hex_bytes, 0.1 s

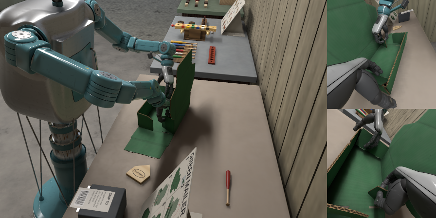R 32 735 1075, 1 100 -2, 75 0 66, 0, tips 18 36 108, 19 49 108, 6 46 61. L 6 725 1308, -35 93 -4, -50 -15 85, 78, tips 15 0 125, 21 -91 125, 5 -95 125. Base. Camera 777, 1 53 85, 100 -3 0

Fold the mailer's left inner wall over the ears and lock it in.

800800800800800800FFF8008008008008008008008008007D87F58038197A78A644E8008008008008127FF7FD8157FB800800800
